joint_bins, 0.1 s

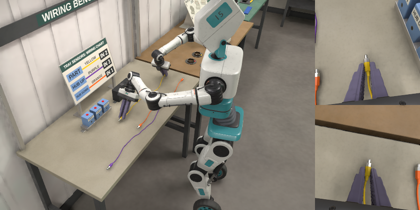R joints 89 41 -103 95 -104 104 -24, 457 -333 889, -10 -49 -86, -98 19 0, 13. L joints 77 15 -86 67 -129 105 123, 587 212 887, 15 53 -84, 96 -28 0, 13. Torso joints 369. Base. Camera -20 1506 2106, 22 -75 -62, -96 -28 0

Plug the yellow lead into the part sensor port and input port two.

131 121 129 132 125 129 120 0 131 138 127 144 127 123 114 0 127 128 128 128
